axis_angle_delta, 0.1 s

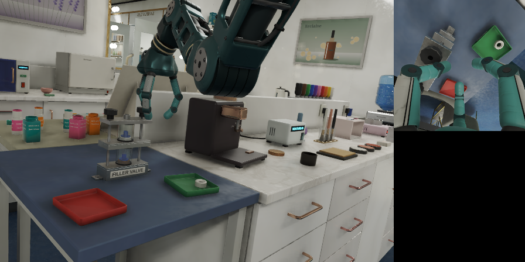R 420 -384 1055, 0 0 -100, -89 45 0, 45, tips 0 -25 150, 29 17 153, -30 17 153. Camera 104 344 1160, 26 -95 -18, -95 -28 11

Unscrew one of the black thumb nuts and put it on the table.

position: -0.4 -1.3 0.0; rotation: 0.00 -0.07 -1.00 0.9; gripper: 4.8; thumb: 0.0 -0.5 0.2; index: 0.0 0.0 0.0; middle: 0.0 0.0 0.0
